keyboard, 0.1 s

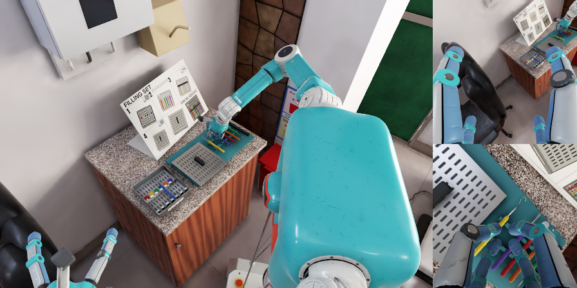R -11 933 923, -33 91 24, 65 3 76, 19, tips 0 -16 123, 16 0 123, 0 16 123, -16 0 123. L -211 452 160, -32 52 79, 75 -38 55, 126, tips 0 73 123, 73 0 123, 0 -73 123, -73 0 123. Base. Camera 1792, 1 74 68, 100 -1 0

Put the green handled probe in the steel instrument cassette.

R> d10 f1 w14 k4 e8 l2
